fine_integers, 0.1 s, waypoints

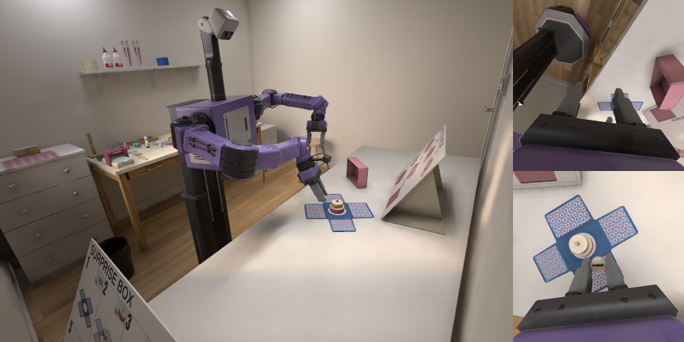R 480 -32 81, 44 0 -90, 2 -100 0, 27. L 360 345 160, 0 -43 -90, 100 0 0, 56. Camera 672 -899 552, -44 82 -37, 90 44 -9
47972,-3233,8134,30605,273,7049,2681,35955,34456,16045,19773,19802,-4468,5596

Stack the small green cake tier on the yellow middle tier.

49853,-1832,9021,30970,4603,7148,2192,35891,34513,15959,19775,19805,-4473,5596
